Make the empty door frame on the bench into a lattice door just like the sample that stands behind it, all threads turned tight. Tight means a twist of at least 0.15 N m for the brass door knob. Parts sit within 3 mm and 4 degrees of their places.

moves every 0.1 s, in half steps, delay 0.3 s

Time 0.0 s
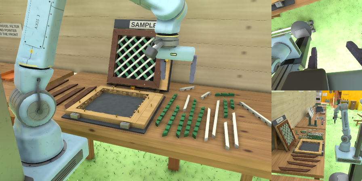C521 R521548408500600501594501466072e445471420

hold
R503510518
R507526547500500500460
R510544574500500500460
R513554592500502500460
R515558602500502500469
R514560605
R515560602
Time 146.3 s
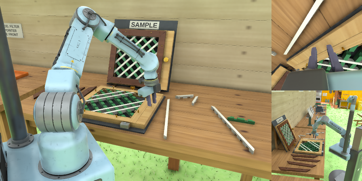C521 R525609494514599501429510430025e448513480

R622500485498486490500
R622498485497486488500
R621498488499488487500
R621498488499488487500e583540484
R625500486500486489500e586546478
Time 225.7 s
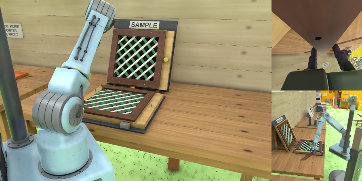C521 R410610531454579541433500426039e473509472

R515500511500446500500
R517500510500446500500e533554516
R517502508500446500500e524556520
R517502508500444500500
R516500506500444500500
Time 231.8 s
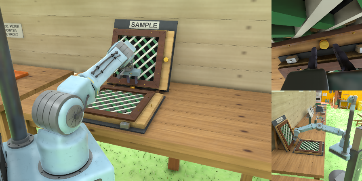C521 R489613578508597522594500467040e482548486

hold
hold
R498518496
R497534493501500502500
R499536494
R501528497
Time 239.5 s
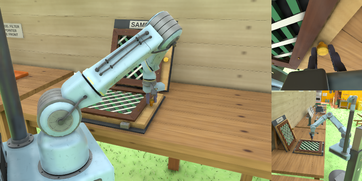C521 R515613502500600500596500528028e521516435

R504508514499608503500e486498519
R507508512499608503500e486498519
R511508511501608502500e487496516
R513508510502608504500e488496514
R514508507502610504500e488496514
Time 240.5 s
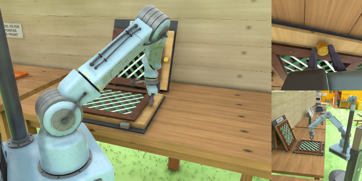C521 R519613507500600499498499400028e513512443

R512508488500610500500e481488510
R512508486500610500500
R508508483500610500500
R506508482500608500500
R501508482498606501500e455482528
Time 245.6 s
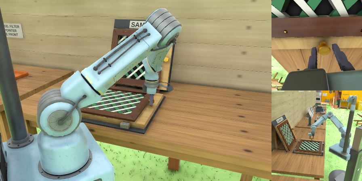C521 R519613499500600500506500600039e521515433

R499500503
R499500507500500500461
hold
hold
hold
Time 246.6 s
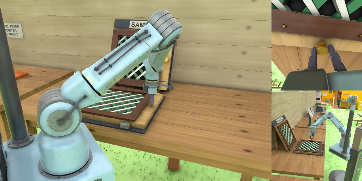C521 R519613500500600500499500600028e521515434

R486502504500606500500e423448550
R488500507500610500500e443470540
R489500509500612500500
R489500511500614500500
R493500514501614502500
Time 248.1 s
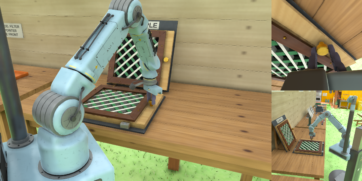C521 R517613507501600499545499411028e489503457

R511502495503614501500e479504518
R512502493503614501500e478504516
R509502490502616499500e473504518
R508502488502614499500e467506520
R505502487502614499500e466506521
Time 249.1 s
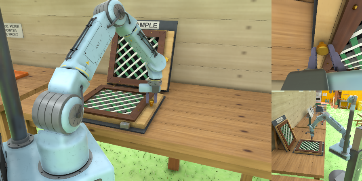C521 R522613503500600500402500521028e471507470

R498502496500526500500
R499502498
hold
R499502498500498500510
hold
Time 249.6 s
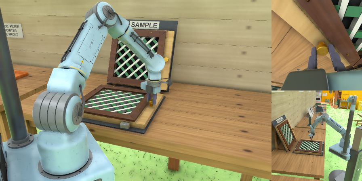C521 R521613501500600500435500576028e465509474

hold
hold
hold
R504500498
R505502496500494500500
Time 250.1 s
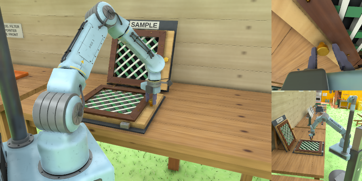C521 R521613501500600500434500575039e465509474

R507502501498458501500
R509500511498414501500
R509500516500390500500
R503500518502386499500
R500498520500386500500
R497498519500386500500
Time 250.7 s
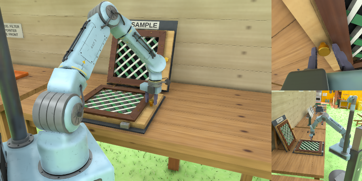C521 R523613502500600500414500551039e470508472

R492500517500388500500
R488500514500388500500e536492476
R486500513500386500500
R486498508500386500500
R482500503499388498500
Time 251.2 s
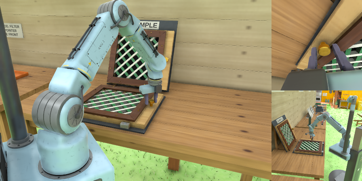C521 R522613506500600500414500448039e479506466

R480500500499386498500
R481500497500386500500
R484500494500388500500
R485500491500388500500
R486498488499386498500
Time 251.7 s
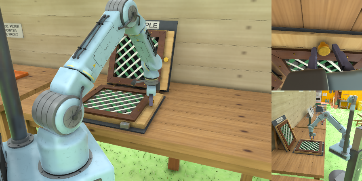C521 R518613508500600500516500401039e489504459

R491500484499384498500
R495500483500386500500
R498500481500388500500
R501500482500386500500
R506500482499386498500
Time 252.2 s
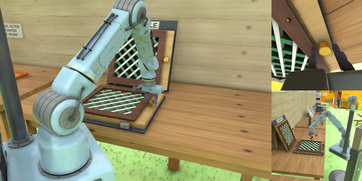C521 R514613505500600500590500457039e495503453

R511500485499388498500
R512500488500388500500
R513500490500390500500
R517500493500392500500e545522468
R516500496500396500500e545526468
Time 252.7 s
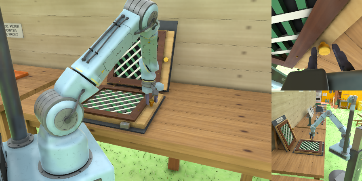C521 R515613501500600500582500558039e504504445

R514502498500424500500e530520479
R504500500500466500500
hold
R500500500
hold
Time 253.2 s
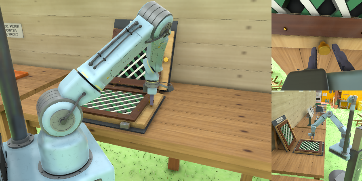C521 R519613499500600500499500600039e515509437

R501500502
R501500506500500500461
hold
R499500503
hold
hold
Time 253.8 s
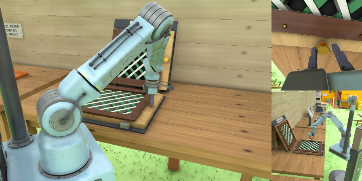C521 R519613500500600500499500600038e515510438

R496500502500526500500e481488512
R490500502500568500500
R486500504500598500500
R487500505501606502500
R486500508501610502500
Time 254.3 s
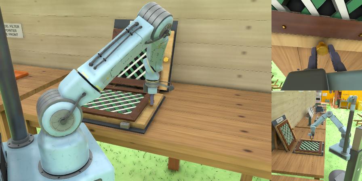C521 R519613500500600499514501599028e511508440

R489500511500612500500
R490502513500612500500
R493502514500614500500
R495500515501614502500
R500502515501614502500
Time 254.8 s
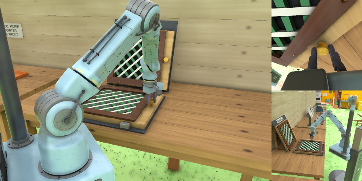C521 R516613502500600500591500541028e502504447

R502502514501616502500
R505502513501616502500
R507502512501612502500
R510502509501614502500
R511502506501612502500
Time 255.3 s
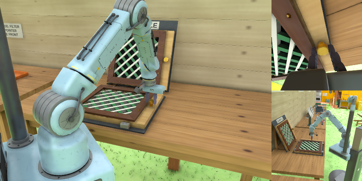C521 R516613505501600500580499439028e492503455

R512502503501616502500
R513502501503616501500
R514502496503614501500
R513502495503614501500
R511502491502616499500
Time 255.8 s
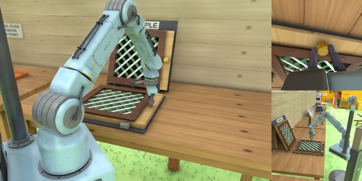C521 R519613507500600499485499401028e483504462

R509502490502614499500
R507502486502614499500
R505502485499614498500
R502502484499614498500
R497502484499612498500
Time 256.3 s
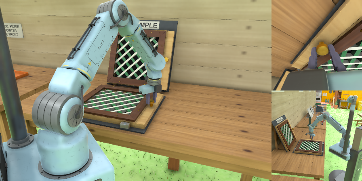C521 R522613505499600500406499466028e475506468

R496502484499612498500
R495502487500596500500
R497502493500552500500
R498502496
hold
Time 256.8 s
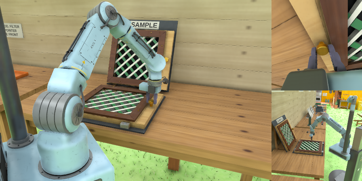C521 R522613502500600500419500558028e466509474

hold
R499502498499500498510
hold
hold
hold
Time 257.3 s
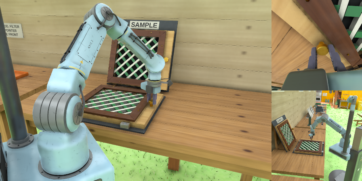C521 R521613502500600500434499576028e464510475

R502500499
R503502497
R506502498500482500500
R509500505498438501500
R508500514498400501500
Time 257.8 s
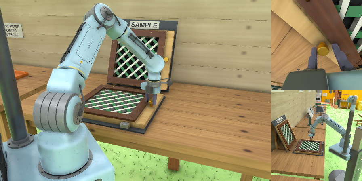C521 R522613501501600500434500576039e464510475

R507500517500386500500e549484473
R503500516500386500500
R499498518500388500500
R493498518500386500500
R490500517500386500500
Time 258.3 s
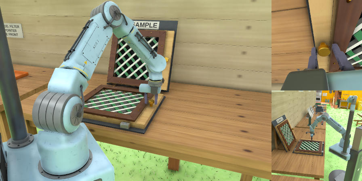C521 R523614503500600500401500512039e471508471

R488500514498386501500
R485500511498388501500
R483498507500388500500
R482500503500386500500
R482500499500386500500
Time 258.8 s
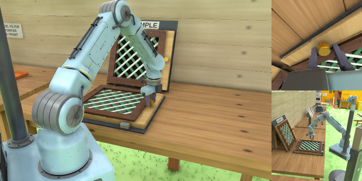C521 R521614508500600500451500413039e482505464

R483500496500386500500
R483500492500386500500
R485500489500386500500
R490500487499388498500
R493500483499388498500
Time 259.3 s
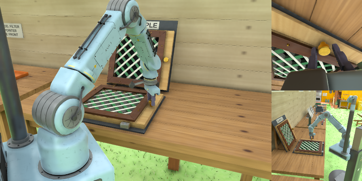C521 R516614507500600500554500416039e489503458

R495500483500386500500
R498500481500384500500
R504500483500388500500
R506500484500386500500
R511500485500388500500
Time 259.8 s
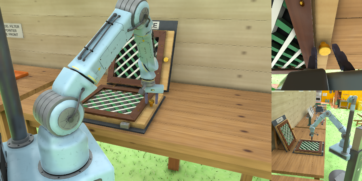C521 R514614503500600500600500496039e496503452

R514500487502388499500
R516500491500392500500
R515500494499396498500e542520471
R514500498499404498500e542524471
R511500500500438500500e527516482
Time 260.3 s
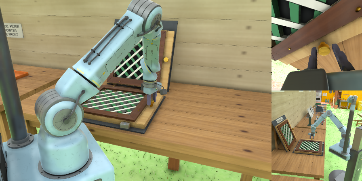C521 R517614500500600500553500585039e506505443

hold
hold
hold
R499500503
R501500506500500500461
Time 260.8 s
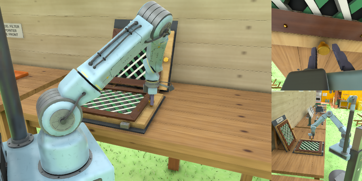C521 R519614499500600500499500600039e514509438

hold
hold
hold
R498500501500508500500
R494500501500546500500e471482519
R490500502500586500500
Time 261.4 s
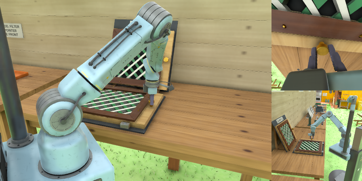C521 R519614500500600500499500600029e514509439

R486500504500604500500
R488500507501610502500
R489500509501612502500
R489502511500612500500
R492502512500614500500
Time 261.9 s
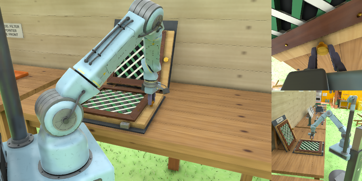C521 R517614501500600500567500574028e505505444

R495500513501614502500
R497502514501614502500
R502502514501614502500
R504502514501616502500
R505502513501614502500
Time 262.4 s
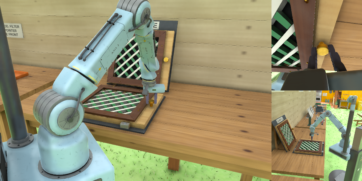C521 R515613504500600500598500478028e495502452

R508502509501616502500
R509502507501614502500
R510502504501612502500
R512502502503614501500
R513502499503614501500
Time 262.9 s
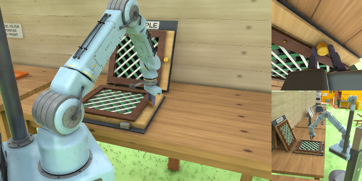C521 R518613507501600499527499404028e486503460

R511502495503614501500
R510502493503614501500
R509502490503614501500
R508502488502614499500
R505502487500614500500
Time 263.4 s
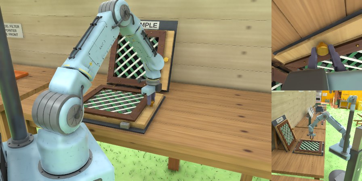C521 R521613507500600499436499423028e480505466

R503502486500614500500
R500502485499614498500
R496502484499614498500
R494502485500610500500e461516521
R496502491500574500500e475512513
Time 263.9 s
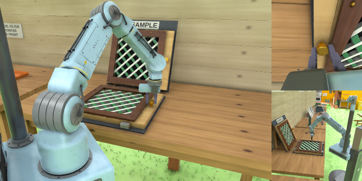C521 R522613504499600500402499519028e471508472

R498502494499530498500e490504507
R499502498
hold
R499502498498498501510
hold
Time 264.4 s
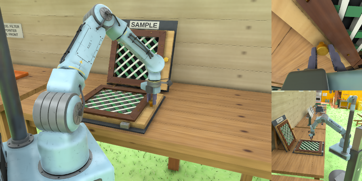C521 R521613501500600500435500576028e463511476

hold
hold
hold
R504500498
R505502496500496500500
R507502501500462500500
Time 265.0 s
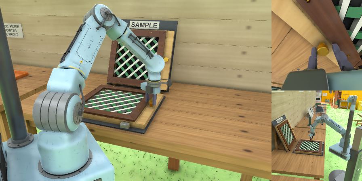C521 R521614501500600500434500575039e463511476

R508500509500418500500
R509498516500392500500
R505500517500386500500
R500500520500386500500
R497500519500386500500
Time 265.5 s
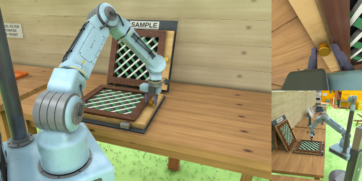C521 R523614502500600500410500543039e467510474

R492498517500386500500
R489498515500386500500
R486500513500386500500
R484500509500388500500
R483500505500386500500
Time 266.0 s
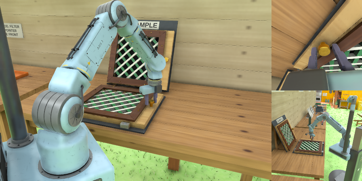C521 R522614507500600500419500441039e477507468

R481500502500386500500
R481500497500386500500
R484500494499388498500
R485500489499386498500
R486498488500386500500
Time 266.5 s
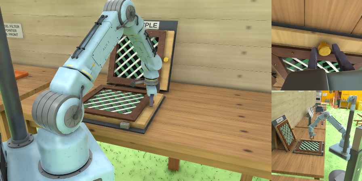C521 R517614508500600500524500403039e486504461

R491498484500386500500
R495500483499388498500
R497500482499386498500
R501500482500386500500
R506502482500386500500
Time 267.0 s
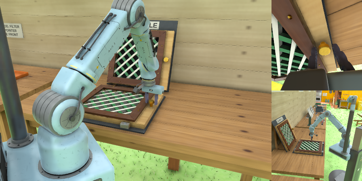C521 R514614504500600500597500474039e494502453

R509502485500388500500
R511500489500390500500
R515498489499390498500
R516500491499392498500
R516500496500394500500e540522472
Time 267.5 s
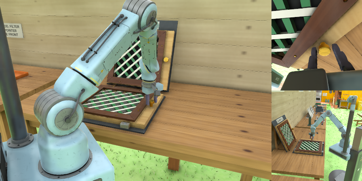C521 R515614501500600500577500564039e502503447

R514500498500420500500e538522473
R509500501500462500500
R501500502
hold
hold
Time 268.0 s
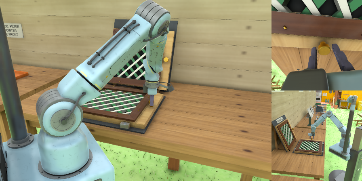C521 R519614499500600500499500600039e513508439

R499500503
R499500507500502500461
hold
hold
hold
R501500502500506500500
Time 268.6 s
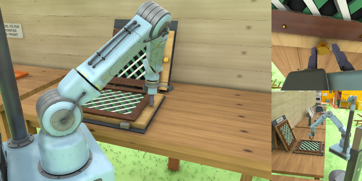C521 R519614500500600499499501600031e513509440

R494500501500544500500e473484518
R490500502500586500500
R486500504500606500500
R488500507501610502500
R489500509501610502500
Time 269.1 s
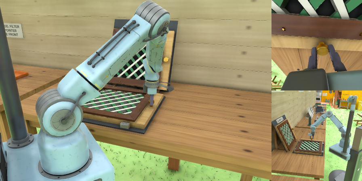C521 R519614500500600500513500599028e511507441

R491502510500612500500
R492502512500614500500
R495502513500614500500
R497502514501614502500
R501502513501616502500
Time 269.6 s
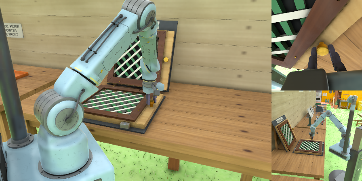C521 R516614502500600500591500541028e500503448

R503502512501614502500
R507502510501614502500
R508502509501612502500
R509502507501616502500
R510502504502616504500
